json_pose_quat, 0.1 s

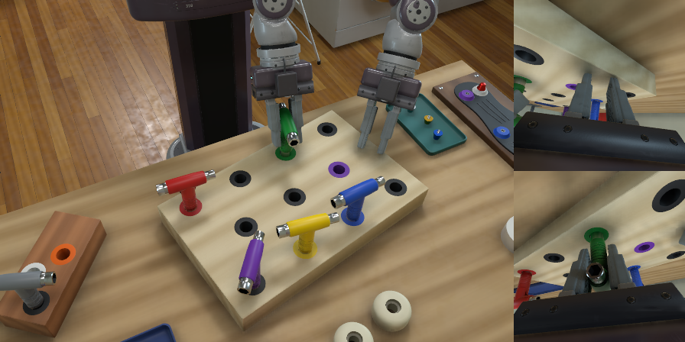R 548 -25 86, 50 -6 -87, 12 99 0, 26. L 593 118 63, 46 -42 -78, 68 74 0, 24. Camera 1090 -256 690, -61 20 -76, 32 95 -1
{"right": {"position": [0.548, -0.025, 0.086], "rotation": [0.259, 0.059, 0.964, -0.015], "gripper": 0.026}, "left": {"position": [0.593, 0.118, 0.063], "rotation": [0.307, 0.343, 0.880, -0.118], "gripper": 0.024}}

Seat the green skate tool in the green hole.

{"right": {"position": [0.548, -0.025, 0.077], "rotation": [0.260, 0.059, 0.964, -0.014], "gripper": 0.000}, "left": {"position": [0.593, 0.118, 0.059], "rotation": [0.306, 0.343, 0.881, -0.116]}}
